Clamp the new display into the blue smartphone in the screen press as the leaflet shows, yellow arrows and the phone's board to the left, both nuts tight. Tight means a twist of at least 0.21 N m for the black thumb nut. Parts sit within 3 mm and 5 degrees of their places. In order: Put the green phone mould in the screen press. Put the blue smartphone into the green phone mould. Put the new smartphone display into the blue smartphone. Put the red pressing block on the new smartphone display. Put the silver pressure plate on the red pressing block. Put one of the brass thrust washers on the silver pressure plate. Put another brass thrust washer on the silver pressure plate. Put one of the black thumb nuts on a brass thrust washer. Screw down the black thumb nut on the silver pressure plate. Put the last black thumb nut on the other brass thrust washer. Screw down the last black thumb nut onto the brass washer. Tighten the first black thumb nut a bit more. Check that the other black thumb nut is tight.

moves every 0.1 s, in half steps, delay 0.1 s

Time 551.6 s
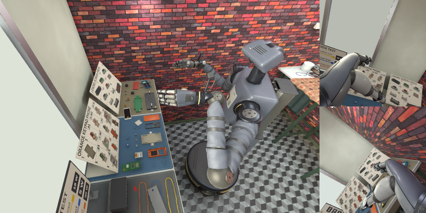C545 R545665528437497423423500563096t515488623i521606624m504606625r487607622l472604602e655714524 L509619394435538566576535554096t515512623i521394624m504394625r487393622l472396602e557652307

hold
R500494500 L500494500
R500482500e500482500 L500482500e500482500
R500466500e501464498 L500466500e501464498
R501454498e500456500 L501454498e500456500
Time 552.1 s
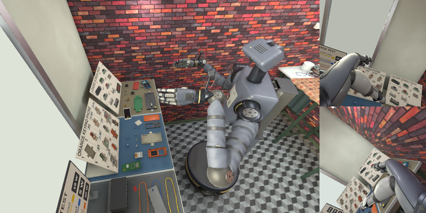C545 R544662528437497423423500563096t515488623i521606624m504606625r487607622l472604602e655712524 L509616394435538566576535554096t515512623i521394624m504394625r487393622l472396602e557650307

R501450498e497456505 L503448499e496456505
R500452500e497458505 L500452500e496458505
R499460502e500460500 L499460502e500460500
R500460500e501460498 L499462502e501460498
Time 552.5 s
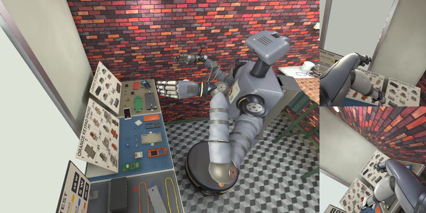C545 R545652528437497423423500563096t515488623i521606624m504606625r487607622l472604602e655702525 L509605394435538566576535555096t515512623i521394624m504394625r487393622l472396602e556641308

R502462501e501460498 L500462500e503460499
R502472501e503464493 L503472499e507464495
R500488500e502480492 L503488499e507480495
hold
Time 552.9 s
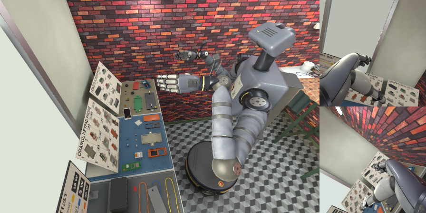C545 R545645529437497423423499563096t515488623i521606624m504606625r487607622l472604602e655694524 L510598394435538566576535554096t515512623i521394624m504394625r487393622l472396602e557632307

hold
hold
hold
L500498500
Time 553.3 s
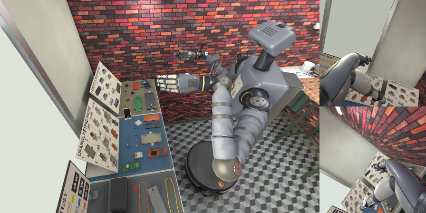C545 R545645529437497423423500563096t515488623i521606624m504606625r487607622l472604602e655693524 L509598394435538566576535554096t515512623i521394624m504394625r487393622l472396602e557631307

B502500506
B506500515
B511500526
R495500497 L495502497 B515500537
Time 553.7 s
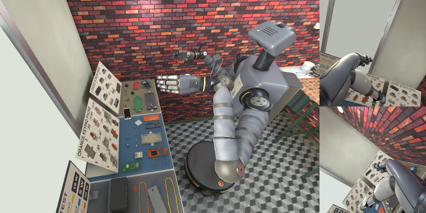C545 R538645525440497420420499560096t515488623i521606624m504606625r487607622l472604602e648693525 L509598389432538563574535558096t515512623i521394624m504394625r487393622l472396602e560631304

B518501547
R497500496 B522501555
L502500496 B525501561
R498500499 B527502567
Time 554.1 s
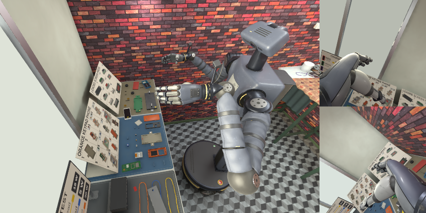C545 R517645511452497413413499548096t515488623i521606624m504606625r487607622l472604602e630693526 L506598372424538553565535567096t515512623i521394624m504394625r487393622l472396602e567631297

R496500498 B529502573
B531502575
B532502577
B532502578
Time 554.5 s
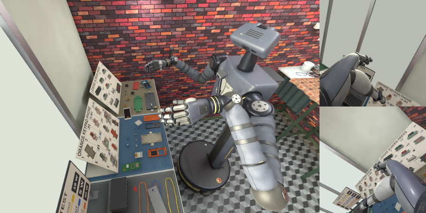C545 R486645482473497404404500527096t515488623i521606624m504606625r487607622l472604602e594693523 L507598345414538535548535580096t515512623i521394624m504394625r487393622l472396602e584631285

B531502576
B530502574
B528502570
B526502563
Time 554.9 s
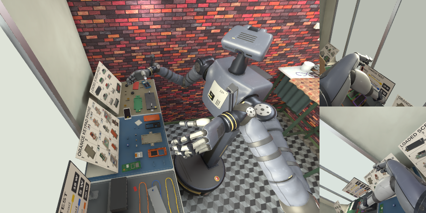C545 R460645442498497400400500502096t515488623i521606624m504606625r487607622l472604602e549693507 L516598315408538512526535590096t515512623i521394624m504394625r487393622l472396602e608631276

B523502556
B520501548
R503500504 B516501538
B512501529
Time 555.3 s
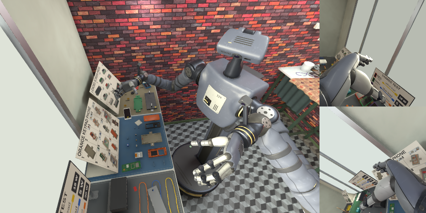C545 R451645418512497401401500488096t515488623i521606624m504606625r487607622l472604602e532693496 L524598299408538499513535593096t515512623i521394624m504394625r487393622l472396602e619631275

B508501520
R502498505 L501498503
L498498504
L500498504
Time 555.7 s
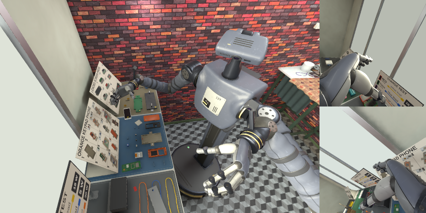C545 R448645410517497402401500483096t515488623i521606624m504606625r487607622l472604602e524693490 L527598295408538494509535593096t515512623i521394624m504394625r487393622l472396602e624631274

hold
hold
hold
B500500500
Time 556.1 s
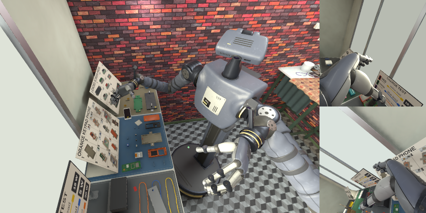C545 R448645410517497401401500483096t515488623i521606624m504606625r487607622l472604602e524693490 L527598295408538494509535593096t515512623i521394624m504394625r487393622l472396602e624631274

Ri501500500r500495501
Rm501500500r500472499l501485506
Ri502500500m502500500r501440477l505454502
Rr502443452l507438477
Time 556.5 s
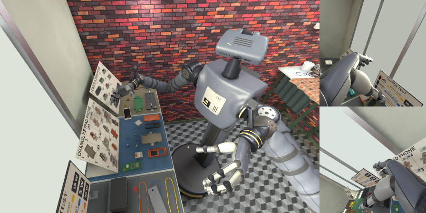C545 R448645410517497401401500483096t515488623i522605624m505606625r487586622l473594607e524693490 L527598295408538494509535593096t515512623i521394624m504394625r487393622l472396602e624631274

Rr505469448l506455454
Rr502494470l504484459
Rr500500493
Rr500500498l501500497
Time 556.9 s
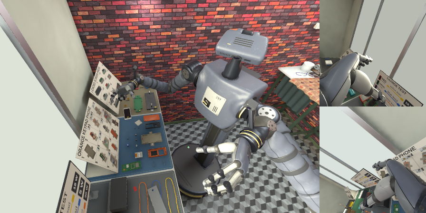C545 R448645410517497401401500483096t515488623i523606624m506606625r490540568l478539562e524693490 L527598295408538494509535593096t515512623i521394624m504394625r487393622l472396602e624631274

Rr500500498l501500498
R501496503495500497500
R502488505486500491500e507502499
R502480510477500482500e510502503
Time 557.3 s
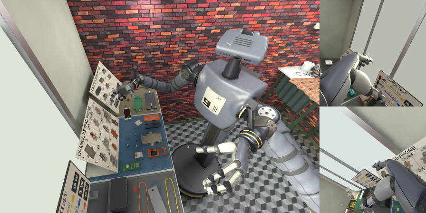C545 R448644410517494402401501483096t515488623i523606624m506606625r490540566l479539560e524693490 L527598295408538494509535593096t515512623i521394624m504394625r487393622l472396602e624631274

R503470517466498475500e515506501
R503464526456498468500e521508499
R500458536446498460500e526510497
R496456549436496453500e530510497
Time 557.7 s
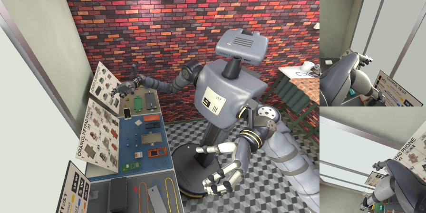C545 R449634416511457410404520478096t515488623i523606624m506606625r490540566l479539560e529695490 L527598295408538494509535593096t515512623i521394624m504394625r487393622l472396602e624631274

R491458565425492448500e535510497
R486466580417490442500e540512495
R479478594410488439500e543512494
R476494606401486434500
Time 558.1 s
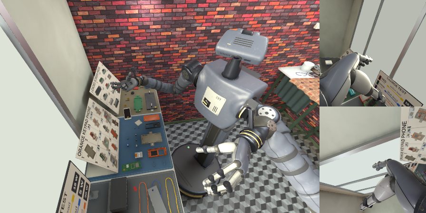C545 R445626432491417445418537457096t515488623i523606624m506606625r490540566l479539560e535696490 L527598295408538494509535593096t515512623i521394624m504394625r487393622l472396602e624631274

R472514618395484432500
R475538621388482433500
R477562620383484435500
R483584614379484437500
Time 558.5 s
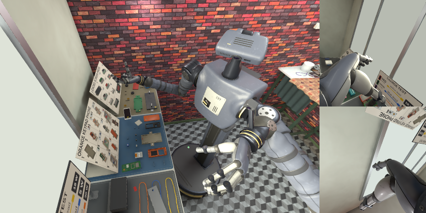C545 R437631461446417514444523420096t515488623i523606624m506606625r490540566l479539560e546698489 L527598295408538494509535593096t515512623i521394624m504394625r487393622l472396602e624631274

R492602603376486440500
R507616588375490442500
R518624573379496446500
R524622560389504449500
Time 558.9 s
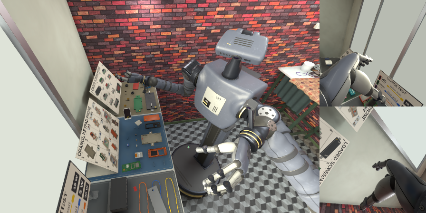C545 R436657484418488556450467420096t515488623i523606624m506606625r490540566l479539560e559698489 L527598295408538494509535593096t515512623i521394624m504394625r487393622l472396602e624631274

R528616551406510450500
R532604544424512450500
R535590539439512451500
R539578530449512453500
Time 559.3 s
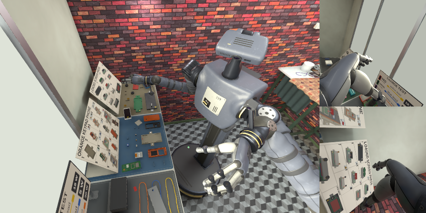C545 R443685495431555547428448455096t515488623i523606624m506606625r490540566l479539560e568695491 L527598295408538494509535593096t515512623i521394624m504394625r487393622l472396602e624631274

R541566520456510459500e512478526
R541552511460508463500e509480522
R539542506467508466500e507482521
R535532501474506472500e505484518
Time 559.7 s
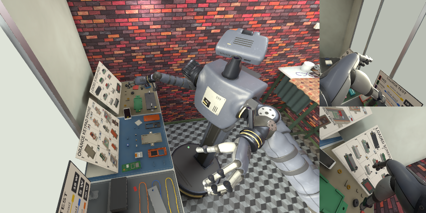C545 R453699498456585528411462476096t515488623i523606624m506606625r490540566l479539560e571689498 L527598295408538494509535593096t515512623i521394624m504394625r487393622l472396602e624631274

R530524501478504476500e504486515
R522516500485504481500
R516510499490502489500
hold
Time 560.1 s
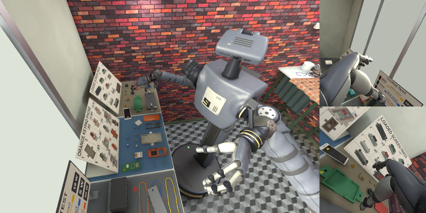C545 R460705498472595515405474484096t515488623i523606624m506606625r490540566l479539560e572686501 L527598295408538494509535593096t515512623i521394624m504394625r487393622l472396602e624631274

R502500501499500497500
hold
hold
R498514499t500503501i500494501m500497500
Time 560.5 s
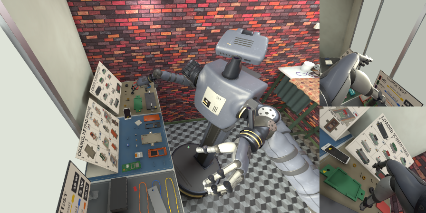C545 R460705498473595515404475484096t515488623i523606624m506606625r490540566l479539560e572686502 L527598295408538494509535593096t515512623i521394624m504394625r487393622l472396602e624631274

R498528499t500505501i500493501m500495500
R500528500m500495500
R501522498t500505501m500495500
R501514498t500506501i500497500m500498500r500500499l500500499
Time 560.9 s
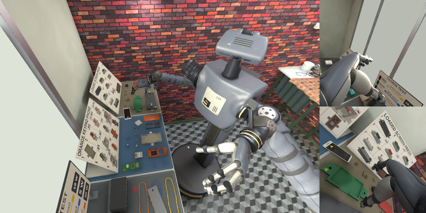C545 R460711498473595515404475484091t515493624i523598625m506600625r490540566l479539560e573687500 L527598295408538494509535593096t515512623i521394624m504394625r487393622l472396602e624631274

Rt500502500i501500500m500498500r499500500
hold
hold
R495508502497500496500
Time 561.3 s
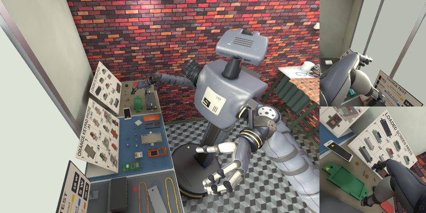C545 R460711498473595515404475484088t515496624i524598625m506599625r490540566l479539559e573687499 L527598295408538494509535593096t515512623i521394624m504394625r487393622l472396602e624631274

R489520504495502491500
R484530506494502486500r501500500
R480536506493502481500
R477542507493502479500
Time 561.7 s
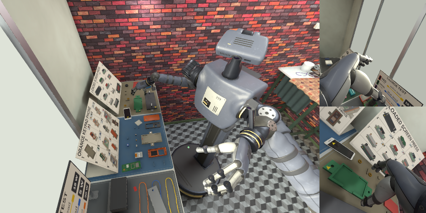C545 R458716498481598511402483486088t515495624i524598625m506599625r490540566l479539559e569687501 L527598295408538494509535593096t515512623i521394624m504394625r487393622l472396602e624631274

R477544507491504478500
R482546505491504482500
R487544505494502488500
R495540502499500493500
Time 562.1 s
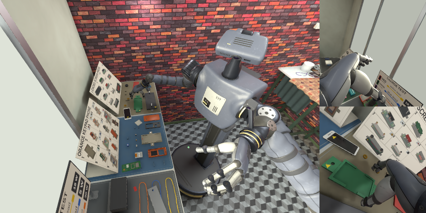C545 R454727499496600505401497489088t515495624i524598625m506599625r491540566l479539559e559688504 L527598295408538494509535593096t515512623i521394624m504394625r487393622l472396602e624631274

R497532501
R500524500
R500514500
R500506500
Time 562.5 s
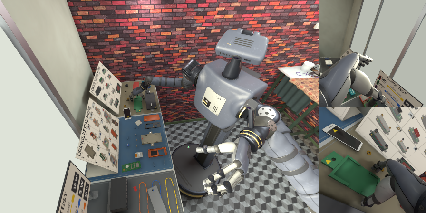C545 R453733500498600505401499489088t515495624i524598625m506599625r491540566l479539559e557689503 L527598295408538494509535593096t515512623i521394624m504394625r487393622l472396602e624631274

R500502500
hold
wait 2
R500502500
R500504500
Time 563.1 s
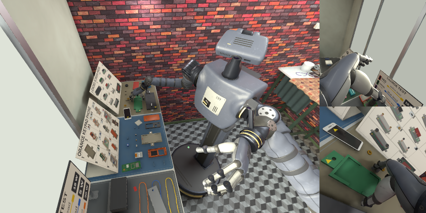C545 R453734500498600505401499489088t515495624i524598625m506599625r491540566l479539559e557689502 L527598295408538494509535593096t515512623i521394624m504394625r487393622l472396602e624631274

R500504500
R500504500
R500504500
R502504501
R502506501m501500500
